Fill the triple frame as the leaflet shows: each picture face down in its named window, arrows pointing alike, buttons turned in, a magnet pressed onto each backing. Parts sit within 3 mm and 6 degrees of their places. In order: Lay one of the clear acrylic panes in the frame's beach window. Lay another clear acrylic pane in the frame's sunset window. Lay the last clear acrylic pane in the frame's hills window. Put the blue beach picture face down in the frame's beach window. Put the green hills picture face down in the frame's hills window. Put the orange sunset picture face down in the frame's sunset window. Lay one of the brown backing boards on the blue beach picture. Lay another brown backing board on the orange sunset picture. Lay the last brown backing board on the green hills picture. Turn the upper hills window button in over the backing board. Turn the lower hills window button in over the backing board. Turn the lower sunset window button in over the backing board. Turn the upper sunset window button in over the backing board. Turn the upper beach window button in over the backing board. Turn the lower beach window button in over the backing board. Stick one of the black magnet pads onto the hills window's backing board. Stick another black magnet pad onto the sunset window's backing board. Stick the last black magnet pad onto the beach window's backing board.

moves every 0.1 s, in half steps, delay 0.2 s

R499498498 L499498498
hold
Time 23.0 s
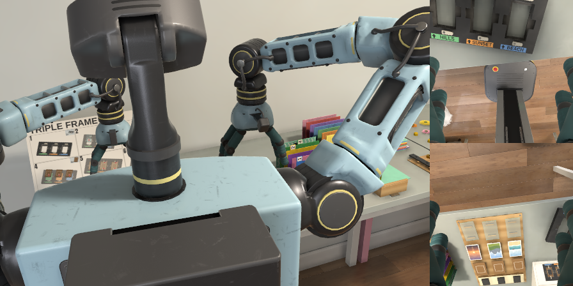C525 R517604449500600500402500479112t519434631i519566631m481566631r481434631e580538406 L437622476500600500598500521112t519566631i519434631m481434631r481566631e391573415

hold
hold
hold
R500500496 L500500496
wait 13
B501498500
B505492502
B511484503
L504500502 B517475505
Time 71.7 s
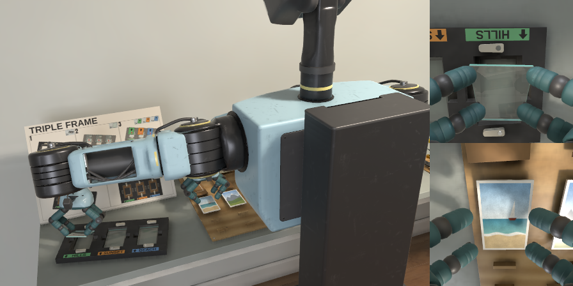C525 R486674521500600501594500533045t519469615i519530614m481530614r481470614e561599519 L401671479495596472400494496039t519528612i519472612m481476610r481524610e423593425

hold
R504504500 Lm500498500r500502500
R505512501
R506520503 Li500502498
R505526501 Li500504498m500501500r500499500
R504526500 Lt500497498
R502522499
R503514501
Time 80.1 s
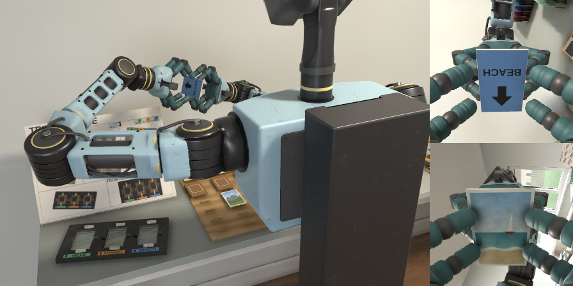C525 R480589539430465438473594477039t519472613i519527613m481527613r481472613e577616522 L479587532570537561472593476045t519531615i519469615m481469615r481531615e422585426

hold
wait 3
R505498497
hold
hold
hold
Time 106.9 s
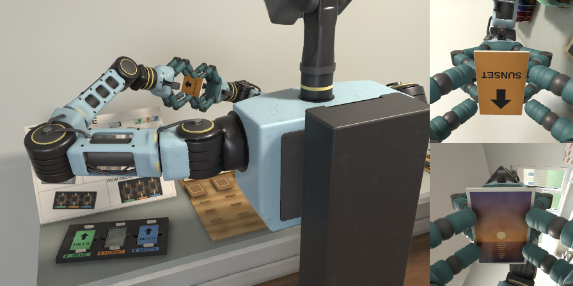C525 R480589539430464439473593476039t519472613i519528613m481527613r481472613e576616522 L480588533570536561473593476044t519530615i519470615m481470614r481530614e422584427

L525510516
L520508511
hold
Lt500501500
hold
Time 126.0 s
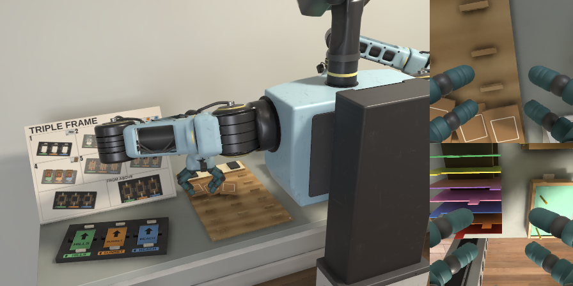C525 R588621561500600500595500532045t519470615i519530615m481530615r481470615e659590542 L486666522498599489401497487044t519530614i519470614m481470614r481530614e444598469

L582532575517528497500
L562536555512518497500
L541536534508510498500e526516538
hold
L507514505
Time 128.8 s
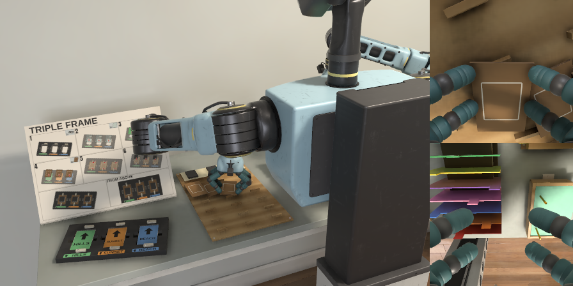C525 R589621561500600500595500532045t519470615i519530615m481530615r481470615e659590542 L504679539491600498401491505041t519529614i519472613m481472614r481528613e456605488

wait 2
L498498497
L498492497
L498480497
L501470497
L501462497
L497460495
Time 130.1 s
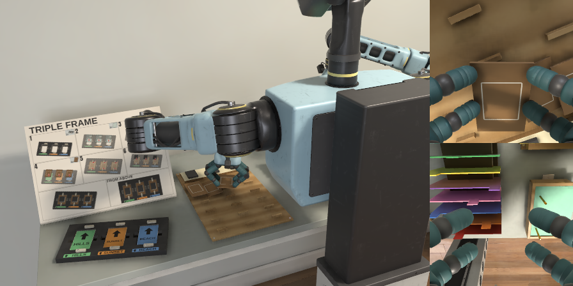C525 R589621562500600500595500532045t519470615i519530615m481530615r481470615e659590542 L501672536491600498401491505039t519528613i519473613m481473613r481528613e452602484

L371490373481492499500
L372494371477490500500
L370496372472488500500
L370498372471488498500
L370502372473488497500
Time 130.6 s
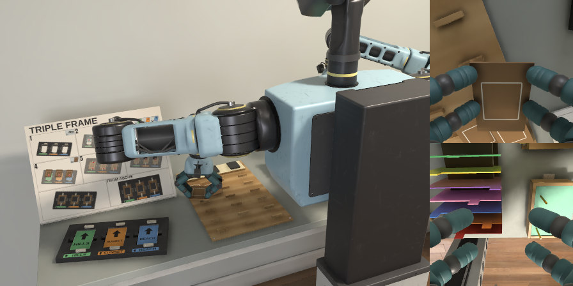C525 R588621561500600500595500532045t519470615i519530615m481530615r481470615e659590542 L478669514492599490400492503039t519528613i519473613m481473613r481528613e441595459

L375506376478490499500
L386510383484494500500
L410512409489496502500
L437514435
L465512463
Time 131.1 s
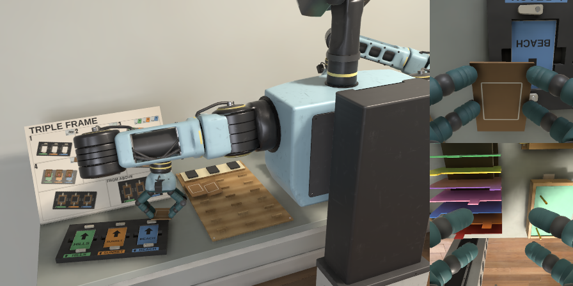C525 R588621561500600500595500532045t519470615i519530615m481530615r481470615e659590542 L452670488495597474400494496039t519528613i519473613m481473613r481528613e441589431

hold
hold
hold
hold
hold
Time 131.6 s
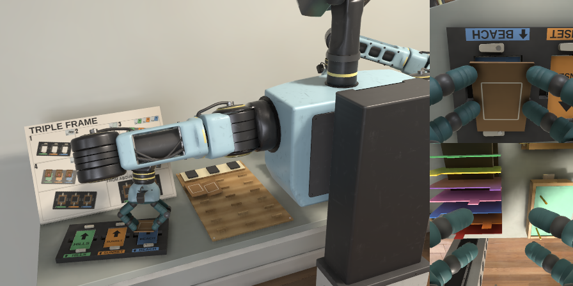C525 R588621561500600500595500532045t519470615i519530615m481530615r481470615e658590542 L446672482495596472400493496039t519528613i519473613m481473613r481528613e442588427

hold
hold
L504498500
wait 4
L501514497510500501500
L501526497523500503500
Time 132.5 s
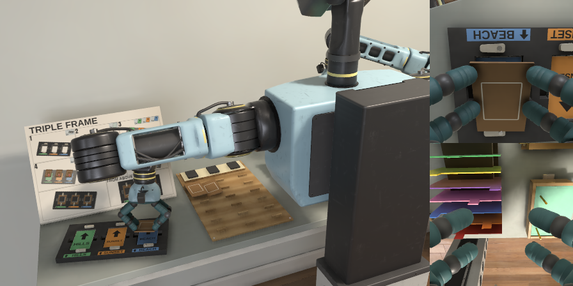C525 R588621561500600500595500532045t519470615i519530615m481530615r481470615e659590542 L446671482495596472400493496039t519528613i519473613m481473613r481528613e442588427

L501534497527500503500
L501530497527500503500
L503522498521500500500
L504514500515500498500
L503510501512500493500
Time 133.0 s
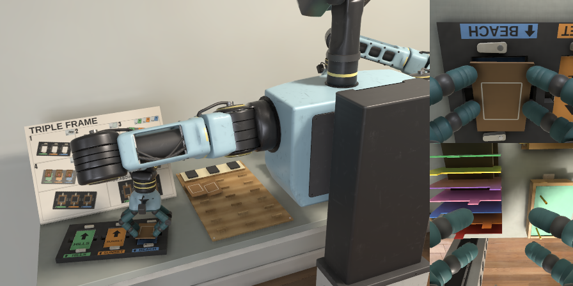C525 R588621561500600500595500532045t519470615i519530615m481530615r481470615e659590542 L446677482493599486400492495039t519528613i519473613m481473613r481528613e444586423

L503508501510498490500
L500506500507498489500
L502502499507498492500
hold
hold
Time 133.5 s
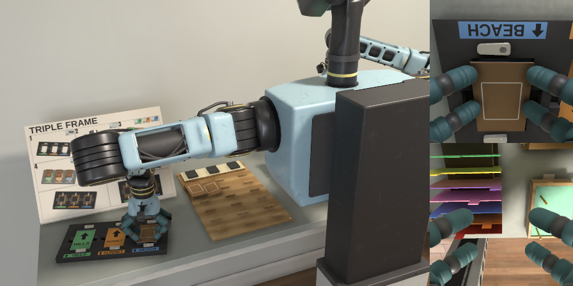C525 R588621561500600500595500532045t519470615i519530615m481530615r481470615e658590542 L446679482499600493400499494039t519528613i519473613m481473613r481528613e445585420

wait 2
Lt500499499i500502499m500502499r500498499
Lt500499500i500499500m500499500r500499500
L502496499t500502502i500498502m500499502r500502502
L502494499
L502490499t500502501m500498502r500502501
L502486499i500499501m500498501
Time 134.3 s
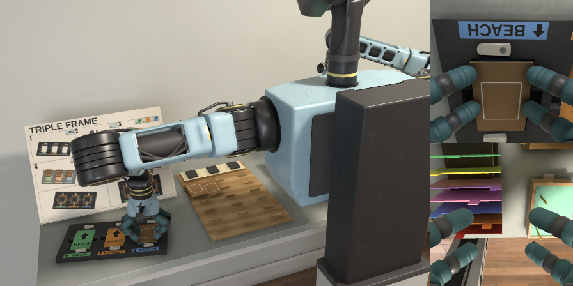C525 R588621561500600500595500532045t519470615i519530615m481530615r481470615e658590542 L446679483500600494400499494041t519529614i519472613m481472613r481528614e445585420

L502482499t500501500i500499500r500501500
L501478497i500499500
L501478497m500499500
hold
hold
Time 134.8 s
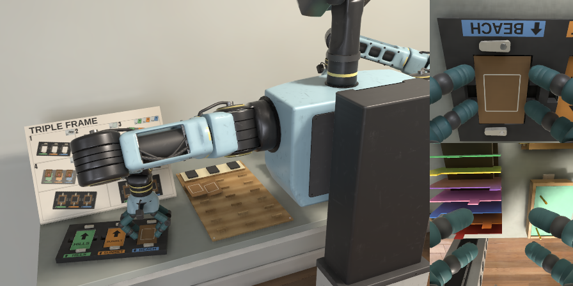C525 R588621561500600500595500532045t519470615i519530615m481530615r481470615e658590542 L446676482500600494400499494044t519530615i519470615m481470615r481530615e446584418

hold
hold
L509488511
L519478528
L537470564500496500500
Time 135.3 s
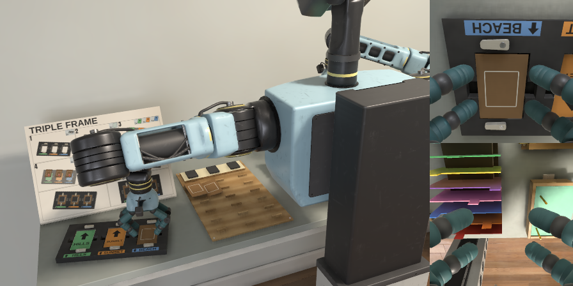C525 R588621561500600500595500532045t519470615i519530615m481530615r481470615e658590542 L446674483500600494400499494044t519530615i519470615m481470615r481530615e446584418

L555472595503490501500
L570476621503482501500
L577482633504476500500
L581490636507472500500e480532637
L581494636507470500500
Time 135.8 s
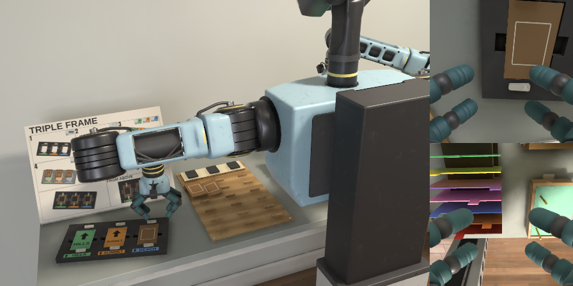C525 R588621561500600500595500532045t519470615i519530615m481530615r481470615e658590542 L456669501500600494401499486044t519530615i519470615m481470615r481530615e441589433

L581500636508470502500
L580506634507472500500
L577514629507478500500
L571520618506484499500
L555524591504490500500
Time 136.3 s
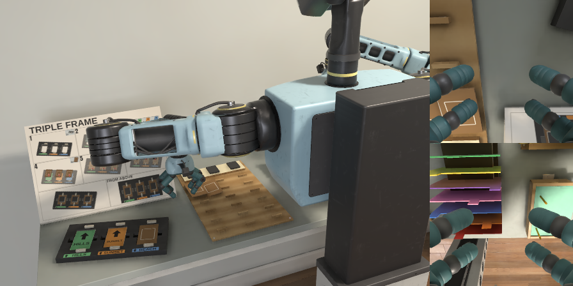C525 R588621561500600500595500532045t519470615i519530615m481530615r481470615e659590542 L471670527500600498405499467044t519530615i519470615m481470615r481530615e441595461

L537526560
L520520530
L507512512
hold
hold
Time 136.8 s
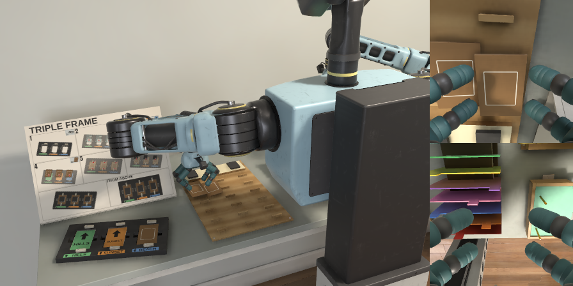C525 R589621561500600500595500532045t519470615i519530615m481530615r481470615e659590542 L479674540500600499407500463044t519530615i519470615m481470615r481530615e446599474

hold
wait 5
L500508496
L500516496
L500526496e503504505
L501530497
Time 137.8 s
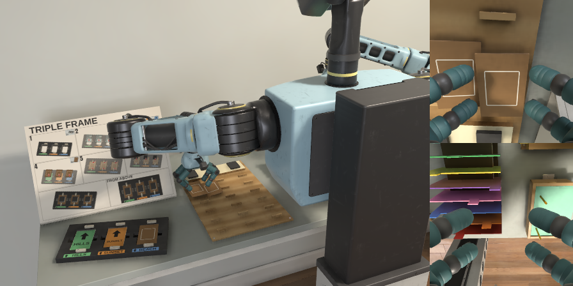C525 R589621561500600500595500532045t519470615i519530615m481530615r481470615e659590542 L478675540500600500407500463044t519530615i519470615m481470615r481530615e446599474

L501526497
L501520497
hold
hold
Li500499500r500501500
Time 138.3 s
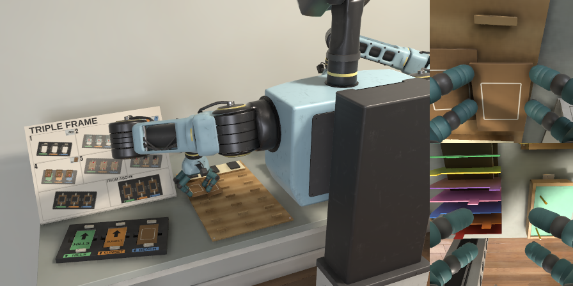C525 R589621561500600500595500532045t519470615i519530615m481530615r481470615e659590542 L478680540500600500407500463044t519530615i519470614m481470615r481530614e446600475

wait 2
Lt500499500i500502500m500502500r500498500
Lt500497499i500505499m500505499r500495499
Li500506498m500506498r500494498
L499504498t500496499
Lt500497498i500504498m500505498r500495498
Li500504498
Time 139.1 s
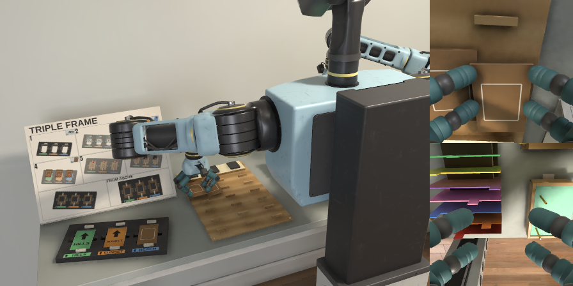C525 R589621561500600500595500532045t519470615i519530615m481530615r481470615e659590542 L478680540500600500407500463040t519529614i519472613m481473613r481528613e447600475

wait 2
L499498498t500498500
L499492498
L499480498
L501470497
L501462497
L501458495
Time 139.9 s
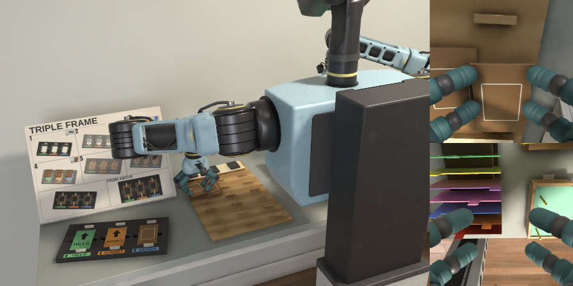C525 R588621562500600500595500532045t519470615i519530615m481530615r481470615e659590542 L478679540500600500407500463039t519528613i519473613m481473613r481528613e446600474

L500450479
L491442461
L461450432
L426462411497502499500
L398478395491508501500
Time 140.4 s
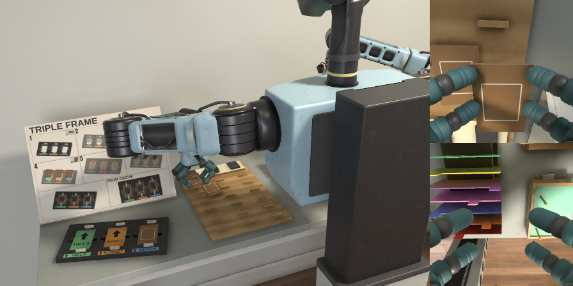C525 R589621562500600500595500532045t519470615i519530615m481530615r481470615e659590542 L477668535500600500407500463039t519528613i519473613m481473613r481528613e443596468

L385488389485516502500
L383496385479522500500
L383500385475528501500
L386502383473530502500
L385504382471530503500
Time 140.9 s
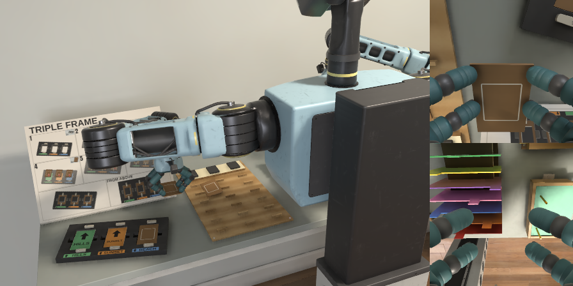C525 R588621561500600500595500532045t519470615i519530615m481530615r481470615e659590542 L456666515500600492404497473039t519528613i519473613m481473613r481528613e439592447

L385508382473530502500
L387510381475526501500
L393516386480522502500
L402520395485514502500
L422522418
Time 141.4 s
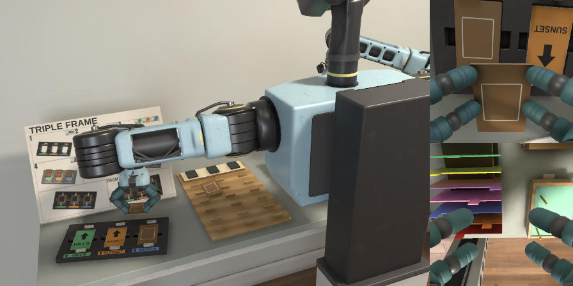C525 R588621561500600500595500532045t519470615i519530615m481530615r481470615e659590542 L434667492496597476400494492039t519528613i519473613m481473613r481528613e441589433

L448524442
L472516468
L488510484498502501500
hold
hold
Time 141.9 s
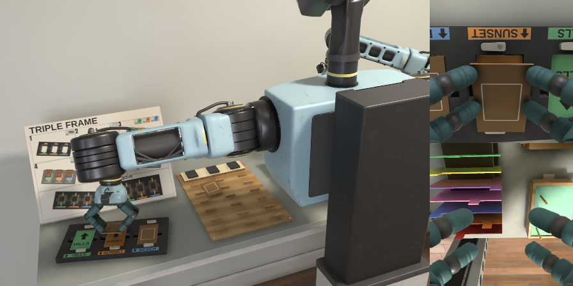C525 R588621561500600500595500532045t519470615i519530615m481530615r481470615e659590542 L423671481495596472400494496039t519528613i519473613m481473613r481528613e442587427

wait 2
L502498499501500502500
L502506499505500501500
L503518498517500502500
L502528496524500502500
Re497500499 L502532496529500502500e512496465
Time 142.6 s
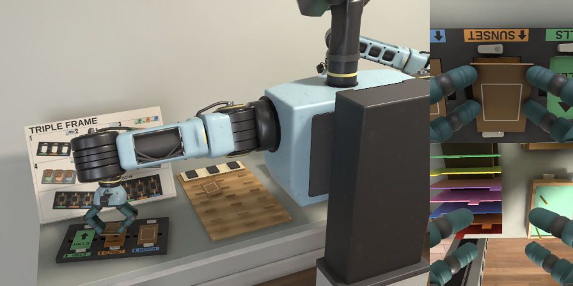C525 R588621561500600500595500532045t519470615i519530615m481530615r481470615e659590542 L423672480494596473400493496039t519528613i519473613m481473613r481528613e442587427

L502526496524500502500
L503518498518500499500
L504512500513500495500
L503508501510498490500
L503506501507498489500
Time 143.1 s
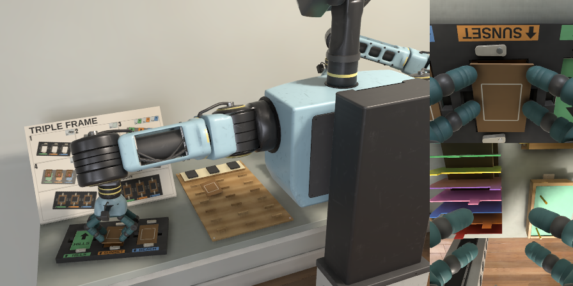C525 R588621561500600500595500532045t519470615i519530615m481530615r481470615e659590542 L423678480494599489400494495039t519528613i519473613m481473613r481528613e444587422

L502504499507498492500
L502502499506500494500
hold
hold
hold
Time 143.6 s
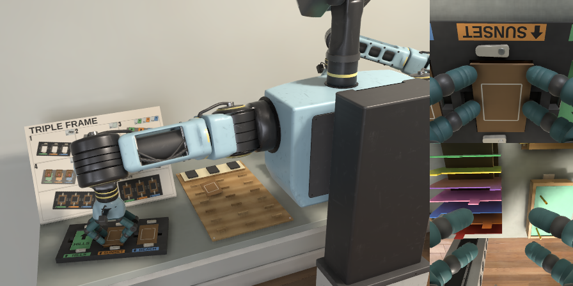C525 R588621561500600500595500532045t519470615i519530615m481530615r481470615e659590542 L424679481500600493400500494039t519528613i519473613m481473613r481528613e445586421

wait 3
L503498501
hold
hold
Lt500499499i500502499m500502499r500498499
L502496499t500499500i500499500m500499500r500499500
Lt500502502i500499502m500498502r500502502
L502494499t500502502i500499501
L502490499t500502501i500498502
L502486499t500501500i500498501m500499500
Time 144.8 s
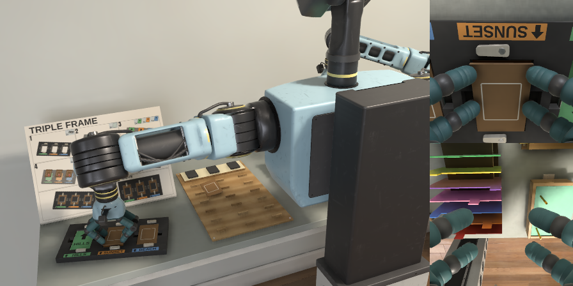C525 R588621561500600500595500532045t519470615i519530615m481530615r481470615e659590542 L424679481500600494400500494040t519528614i519472613m481472614r481528614e445586421

L502480499t500501500m500499500r500501500
L502476499
L502478499i500499500m500499500
L502484499
hold
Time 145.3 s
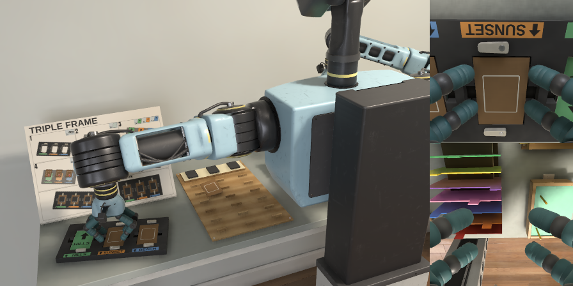C525 R588621561500600500595500532045t519470615i519530615m481530615r481470615e659590542 L424676481500600494400500494044t519530615i519470615m481470615r481530615e445586419

hold
hold
L516488512
L534478527
L566472559500496500500
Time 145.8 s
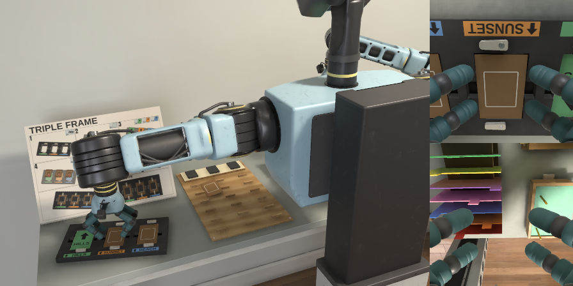C525 R588621561500600500595500532045t519470615i519530615m481530615r481470615e659590542 L424674481500600494400500494045t519530615i519470614m481470614r481530615e445586419

L596474586502494496500
L619480607503488494500
L630486617507486492500
L634490619507482489500
L636494620509480488500e480522606
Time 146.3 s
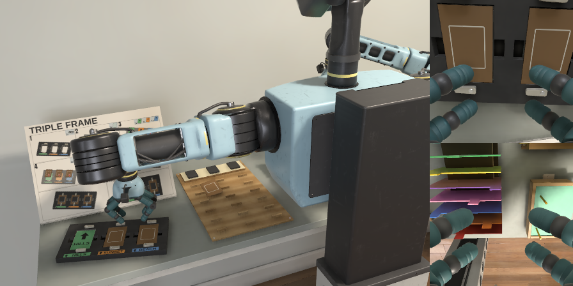C525 R588621561500600500595500532045t519470615i519530615m481530615r481470615e658590542 L438670495502600495400501490045t519530615i519469614m481470614r481530615e443587425

L636498620509478488500e487520614
L636502620509476488500e496520625
L636506620509478488500
L636512620509480488500
L631518614508486491500
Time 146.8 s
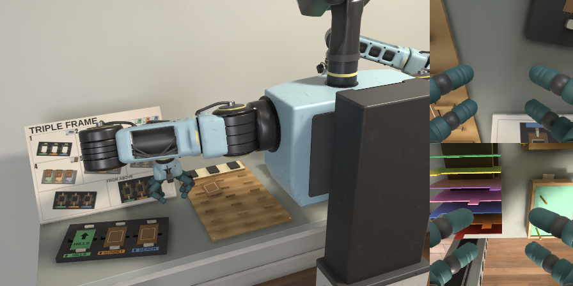C525 R588621561500600500595500532045t519470615i519530615m481530615r481470615e659590542 L464670519509600500403509477045t519530615i519469614m481470614r481530615e439592446

L618522605507490492500
L593524580504494495500
L564526555
L535520528
hold
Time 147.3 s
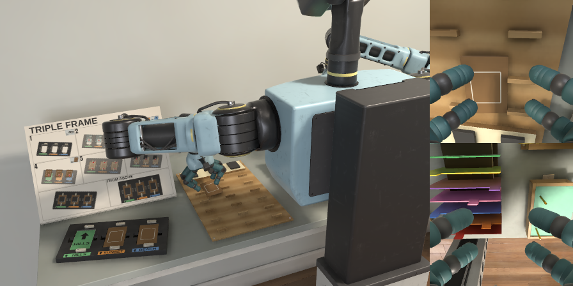C525 R589621562500600500595500532045t519470615i519530615m481530615r481470615e659590542 L487673540514599504406515469045t519530615i519469614m481470614r481530615e444598470

hold
L502500499
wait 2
L502508499e502494508
L502518499e504502507
L503526501501498502500e506506510
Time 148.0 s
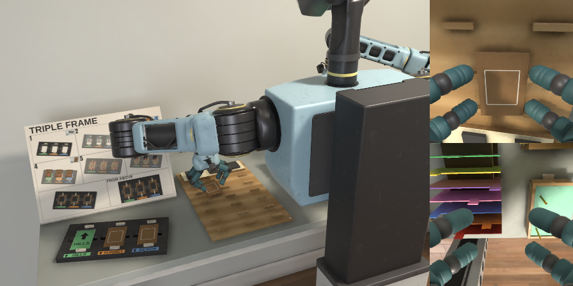C525 R589621561500600500595500532045t519470615i519530615m481530615r481470615e659590542 L490675542514599505406515469045t519530615i519469614m481470614r481530615e447600475

L503528501
L504526500
L504518500
L503510498
L502506499
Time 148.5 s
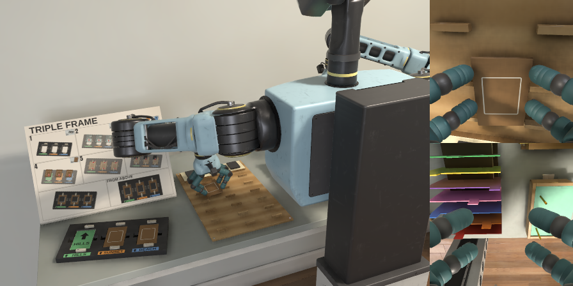C525 R589621561500600500595500532045t519470615i519530615m481530615r481470615e659590542 L491680543514599505406515468045t519530615i519469614m481470614r481530615e448601477

hold
hold
Lt500497497m500504497r500497497
Lt500498499i500504499m500503499r500497499
Lt500496499i500506498m500506498r500494498
Lr500496500
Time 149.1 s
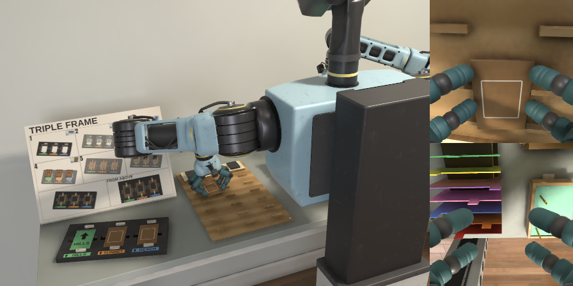C525 R589621561500600500595500532045t519470615i519530615m481530615r481470615e659590542 L491681543513599505406514468044t519530614i519469614m481470614r481530614e448601477

Lt500496499i500506497m500505498r500495498
Li500504498
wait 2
L502498499
L503492498
L503480498
L502468499
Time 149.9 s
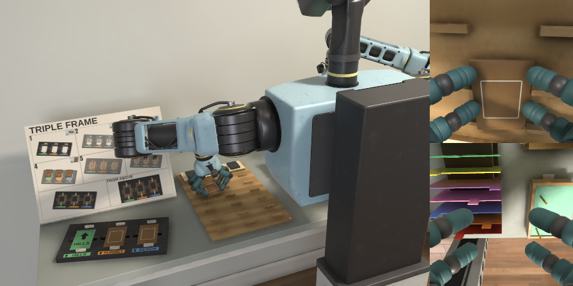C525 R588621561500600500595500532045t519470615i519530615m481530615r481470615e659590542 L491681543514599506406515468039t519528613i519472613m481472613r481528613e448601477

L501458497
L499452494
L504446475
L501444451t500497498i500503499r500495498
L475450420497502502500
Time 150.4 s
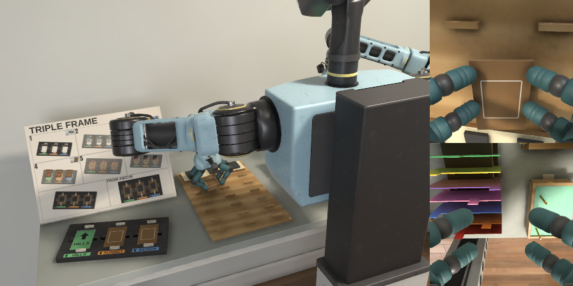C525 R589621561500600500595500532045t519470615i519530615m481530615r481470615e659590542 L491673542514599506406515468039t519528613i519472613m481472613r481528613e446598475

L437462400495506503500
L399476394489510504500
L375488399485512506500
L360494405482514508500
L354498411480516509500
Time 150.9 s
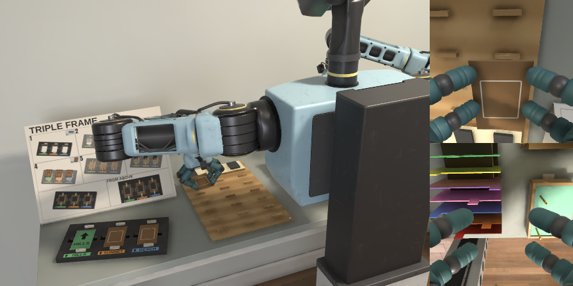C525 R589621561500600500595500532045t519470615i519530615m481530615r481470615e659590542 L479666525512599502405512471039t519527612i519472613m481472613r481527612e440593457

L352500412478518510500
L350500413478518510500
L350502413478520510500
L349502414478520510500
L349504414478518510500
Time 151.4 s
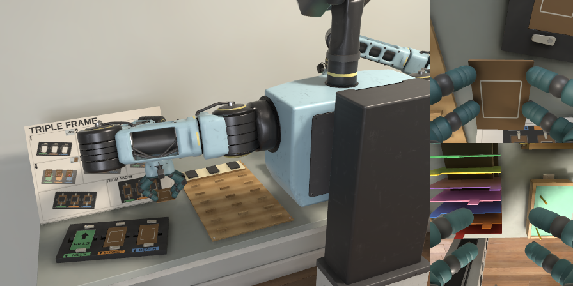C525 R588621561500600500595500532045t519470615i519530615m481530615r481470615e659590542 L451666508506599488402503481039t519527612i519472613m481472613r481527612e440591441

L348506412479518512500
L348508412481516511500
L350510413483514510500
L357514416488510507500
L368518424492506507500
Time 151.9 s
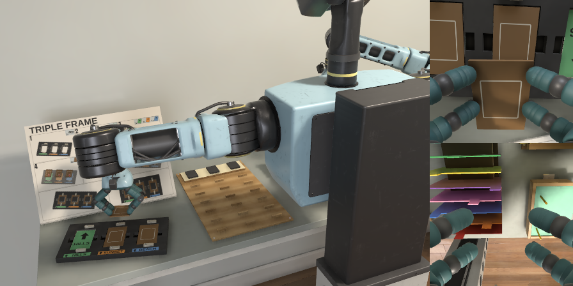C525 R588621561500600500595500532045t519470615i519530615m481530615r481470615e659590542 L421667492498597476400496493039t519527612i519472613m481472613r481527612e440589435

L398520439496504505500
L428522456
L460516475
hold
L494502494
